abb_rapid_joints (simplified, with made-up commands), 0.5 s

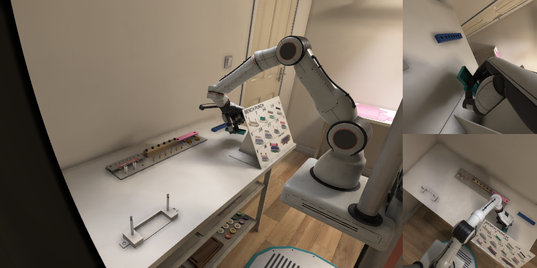R joints 2 40 90 -71 82 67, 606 -179 877, -40 -12 -91, 25 -97 2, 2, tips 24 47 155, 26 78 157, 9 63 91, -14 61 81, -31 59 74. Torso joints 518. Base. Camera -16 913 1406, 57 -71 -41, -76 -64 7
MoveAbsJ [2.3,39.6,90.4,-70.6,82.1,66.5], v10, fine, tool0;
g_MoveTo 2.1;
Set_thumb [24.2,47.4,154.9];
Set_index [26.0,78.2,156.7];
Set_middle [9.3,63.4,91.4];
Set_ring [-14.2,60.5,81.2];
Set_little [-30.9,58.7,73.6];
Set_torso [518.4];
Set_base [0.0,0.0,0.0];

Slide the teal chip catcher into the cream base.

MoveAbsJ [-10.2,32.2,97.2,-70.4,84.0,64.6], v300, fine, tool0;
g_MoveTo 0.3;
Set_thumb [25.6,53.4,152.8];
Set_index [27.0,73.2,154.5];
Set_middle [9.3,64.4,88.8];
Set_ring [-14.2,61.7,79.0];
Set_little [-30.8,59.7,72.5];
Set_base [-0.1,0.0,0.0];
